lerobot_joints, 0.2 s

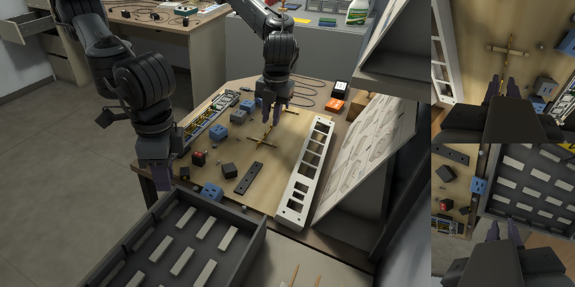R joints -15 -10 29 110 -22 -93 -39, 303 -362 134, 0 0 -100, 50 -87 0, 21. L joints 6 3 -33 78 -34 -80 -23, 367 34 59, 0 0 -100, -100 0 0, 21. Torso joints 647. Base. Camera 594 -638 531, -41 66 -63, 86 51 -3
{"right_j1.pos": -14.7, "right_j2.pos": -9.5, "right_j3.pos": 29.3, "right_j4.pos": 110.0, "right_j5.pos": -21.7, "right_j6.pos": -92.9, "right_j7.pos": -39.0, "right_grip.pos": 22, "left_j1.pos": 6.0, "left_j2.pos": 3.0, "left_j3.pos": -33.2, "left_j4.pos": 77.9, "left_j5.pos": -34.3, "left_j6.pos": -79.8, "left_j7.pos": -23.2, "left_grip.pos": 22, "t1.pos": 647.1, "forward.pos": 0.0, "left.pos": 0.0, "turn_left.pos": 0.0}

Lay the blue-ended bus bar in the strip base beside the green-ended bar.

{"right_j1.pos": -14.7, "right_j2.pos": -9.5, "right_j3.pos": 29.3, "right_j4.pos": 110.1, "right_j5.pos": -21.7, "right_j6.pos": -92.9, "right_j7.pos": -39.0, "right_grip.pos": 22, "left_j1.pos": 7.1, "left_j2.pos": 3.5, "left_j3.pos": -35.0, "left_j4.pos": 75.3, "left_j5.pos": -32.9, "left_j6.pos": -77.4, "left_j7.pos": -23.0, "left_grip.pos": 22, "t1.pos": 647.1, "forward.pos": -0.2, "left.pos": 0.1, "turn_left.pos": 0.0}
